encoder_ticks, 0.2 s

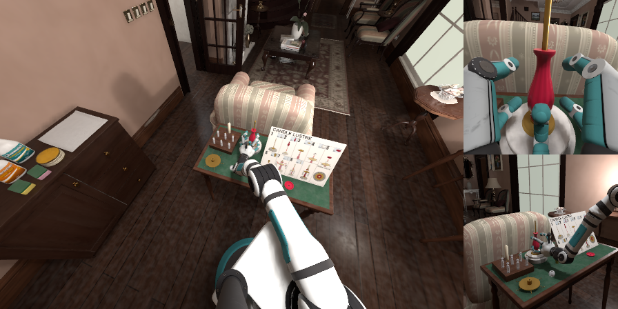R joints -60 89 62 -139 68 -59, 585 607 876, 93 38 2, 26 -59 -77, 67, tips 0 -63 147, 60 -20 147, 24 33 147, 13 -17 93, -39 -13 147. Torso joints 771. Base. Camera -6 240 1705, 40 38 -83, 69 -73 0
1363,3059,2749,472,2825,1379,67,0,-63,147,60,-20,147,24,33,147,13,-17,93,-39,-13,147,771,0,0,2048

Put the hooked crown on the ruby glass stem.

1341,3023,2831,484,2866,1403,68,0,-64,147,60,-20,147,23,33,147,13,-17,93,-38,-12,147,771,0,0,2048
